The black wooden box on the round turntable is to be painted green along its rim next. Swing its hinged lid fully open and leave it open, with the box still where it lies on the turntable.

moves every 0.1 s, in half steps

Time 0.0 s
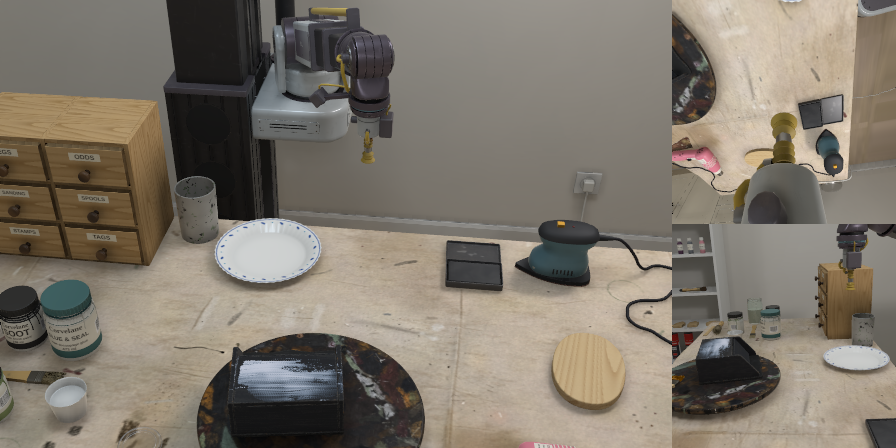C535 R516681550500600500513500599040e511641573

hold
R487508479492498500500
R467522444480492503500
R451534417470488506500
R447538407466488508500
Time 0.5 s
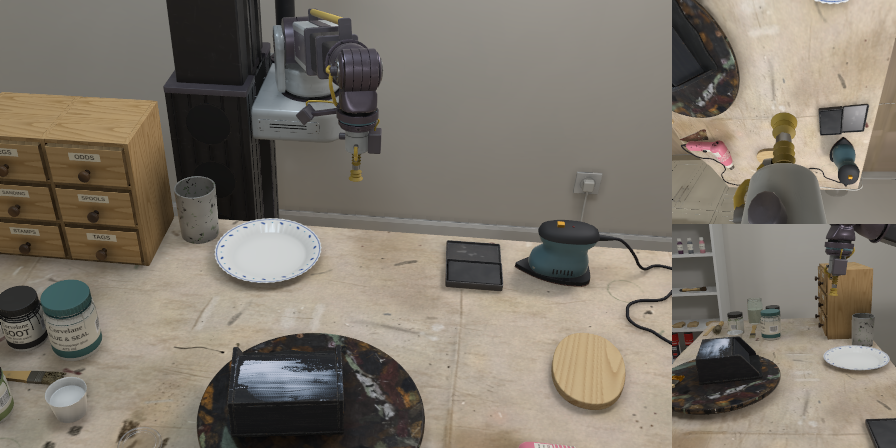C535 R510684541499599489508511599040e507644570

R449538409466488506500
R449540407466488506500
R451542409466488506500
R453544411466488506500
R453546413468488506500
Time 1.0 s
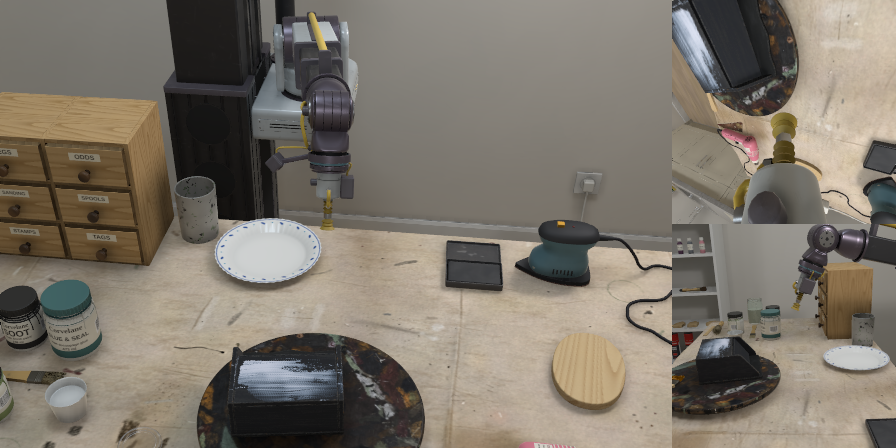C535 R497696516496591459496541591040e498656561

R455548410466488506500
R459554412466488506500
R463558414466488506500
R468560422468488506500
R474558433472490506500
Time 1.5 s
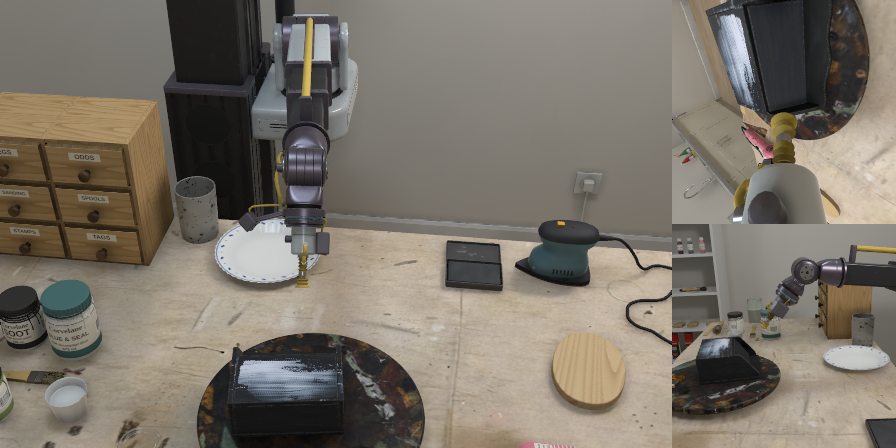C535 R487710495498576435485564576040e489673552

R483552449476492505500
R492544462482494503500
R497528478488496503500
R499514490
hold
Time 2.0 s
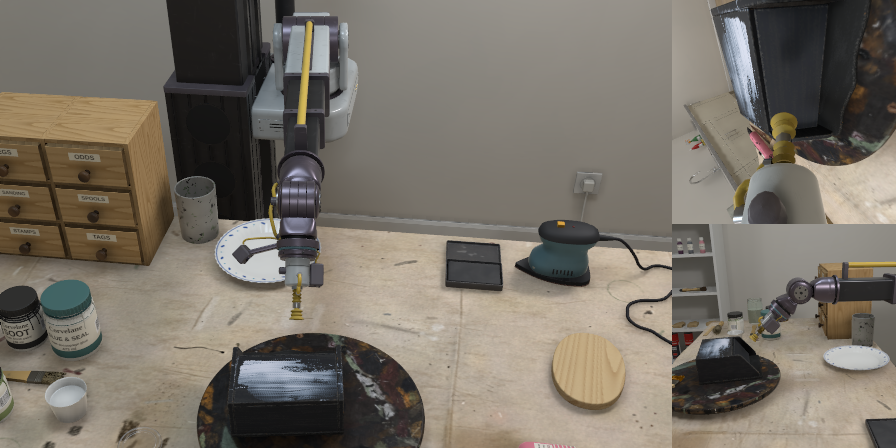C535 R486718488499569427480571568040e486685548

hold
R500502498500500500460
R497512480
R496522460
R497530452
R498530458
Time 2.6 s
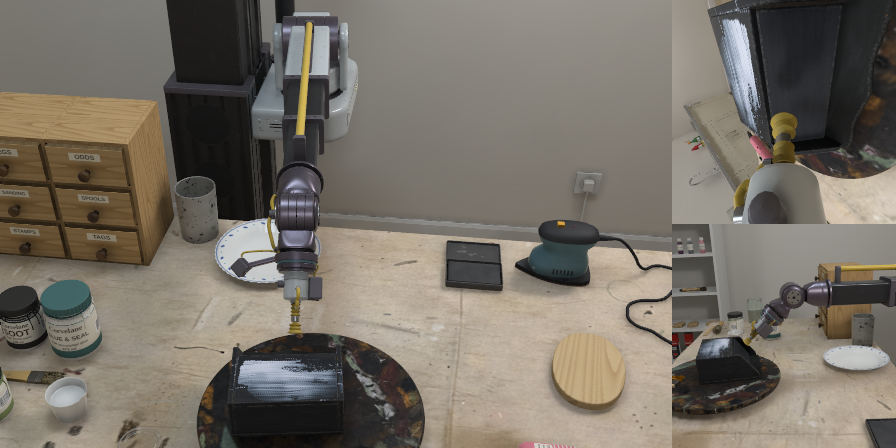C535 R485720483499569427480571567000e486689542

R498526468
R499520476
R501514486
R500508492
R500504498
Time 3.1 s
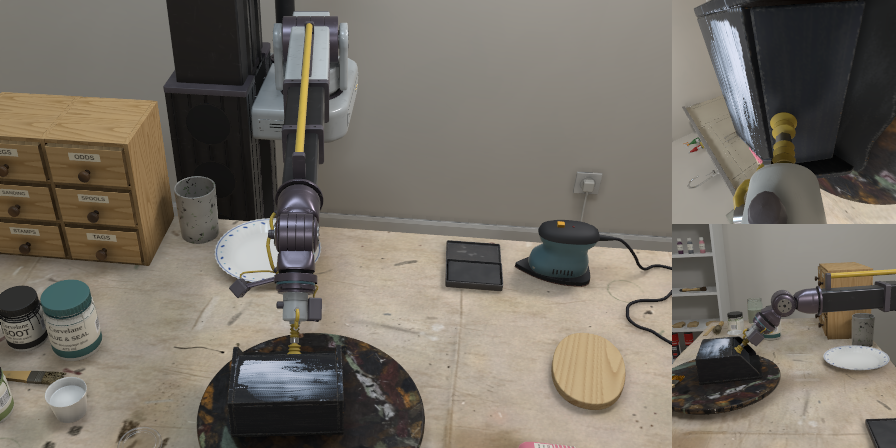C535 R485726476499569427480571567000e486693537

hold
R500500504494500500500
R498498506484500499500
R499494512472500500500
R499494516464500500500
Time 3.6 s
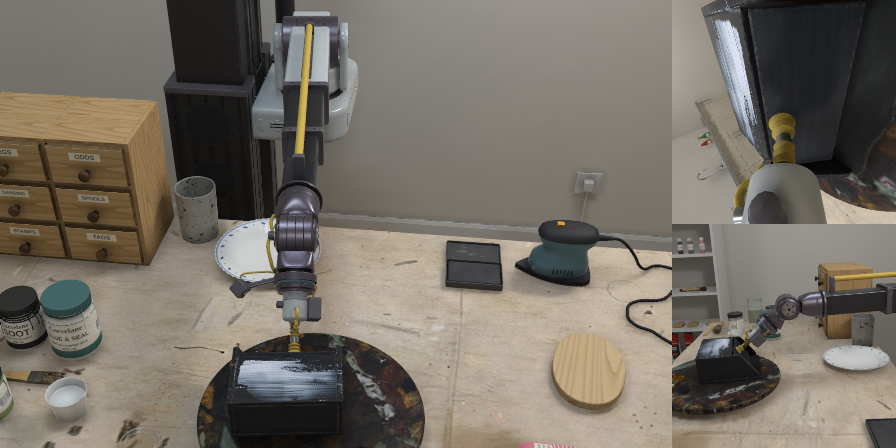C535 R485726477499561420481578560000e485696541

R499494520460500500500
R499494520460500500500
R499496520460500500500
R501498520460500498500
R501500520460500498500
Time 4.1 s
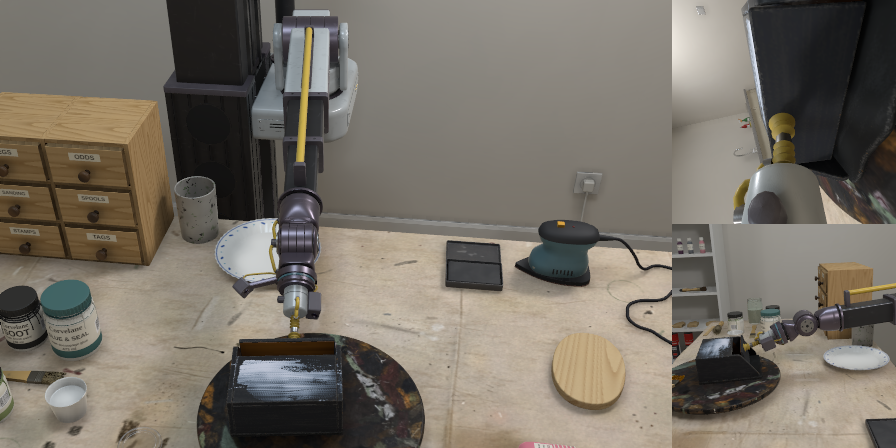C535 R485724482500530404481594529000e485708553

R499500518460500500500
R499502518460500500500
R499504518460500500500
R499504518460500498500
R499506518462500498530
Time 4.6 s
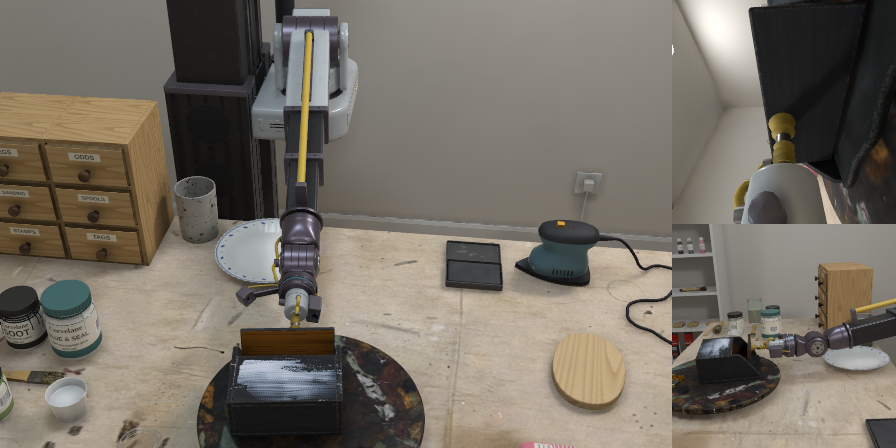C535 R485725486499498400482598498000e485722559

R501504512476500499500
hold
hold
R500500500500500500500
hold
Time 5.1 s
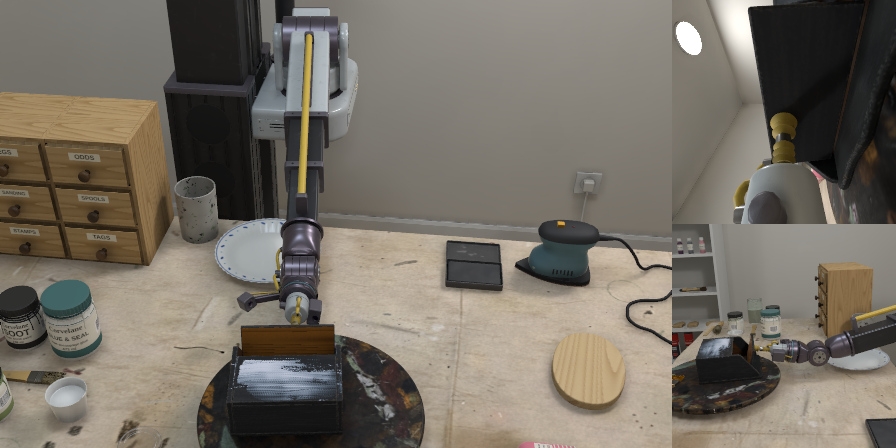C535 R485725488499484401482597484040e485727560

hold
hold
R501506510508500500500
R501512520516500499500
R500518528526500499500
R500520530530500498500
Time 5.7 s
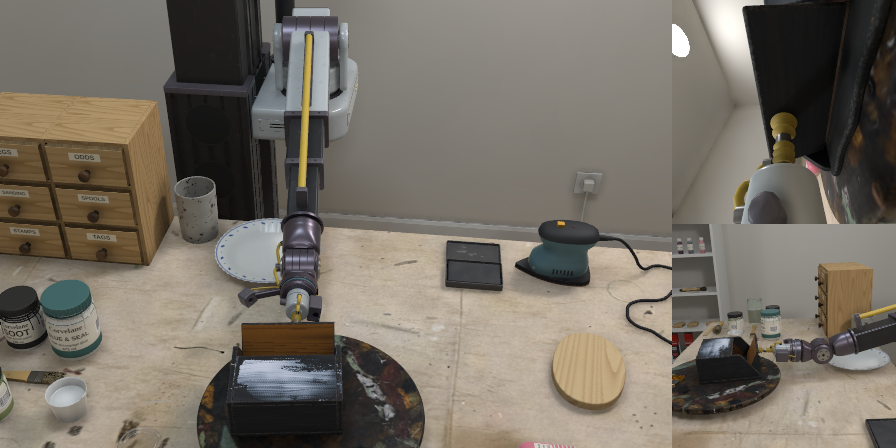C535 R485727491499490400482598491040e485725564

R500524530534500500500
R500526530536500502500
R499526526536500502500
R499528522534500500500
R501528516530500500500
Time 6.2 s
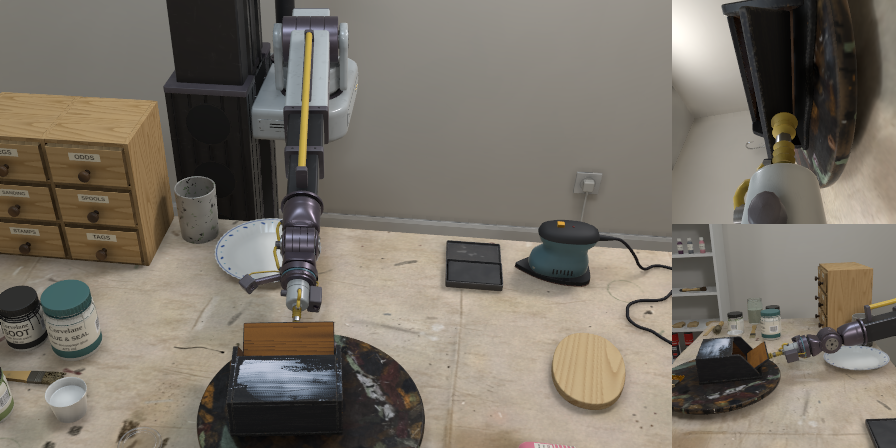C535 R485734498499522402482596522040e485718570

R501526512526500501500
R499516518518500501500
R500506528512500501500
R498488540512500501500
R501468546518500499500
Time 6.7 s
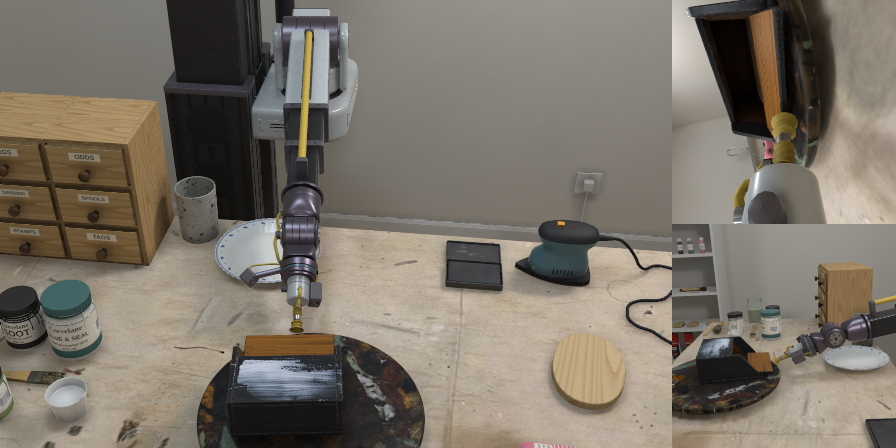C535 R484737504499537407481591537040e485714573

R498442542522500499500
R500418534524500501500
R499404522524500501500
R501406514524498501500
R500438506516498501500
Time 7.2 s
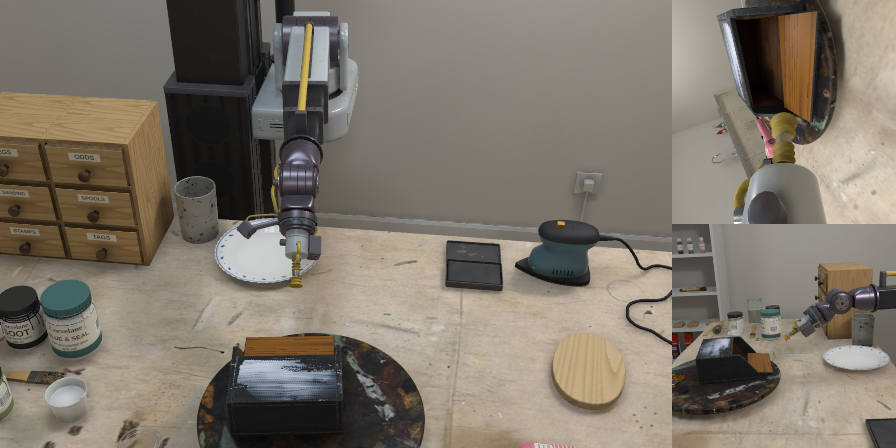C535 R484718512499555416481582554040e485691577

R500474502
hold
hold
hold
hold
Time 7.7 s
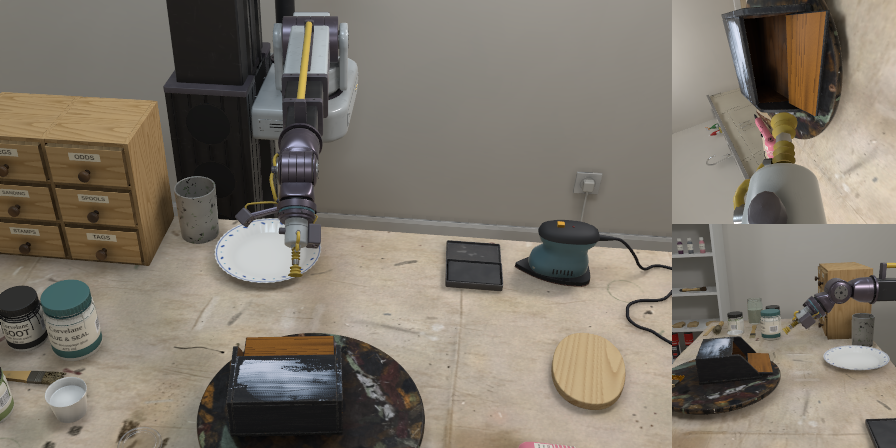C535 R484714512499557418480580556040e485687576

hold
hold
hold
hold
hold
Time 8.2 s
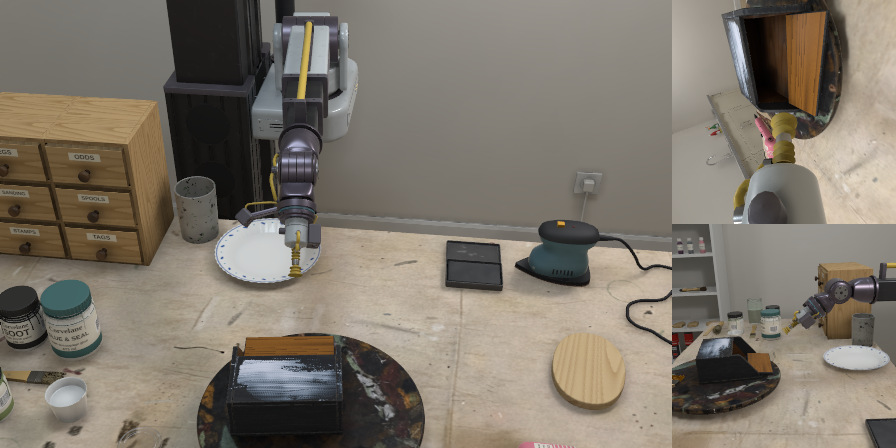C535 R484714512499557418480580556040e485687576

done
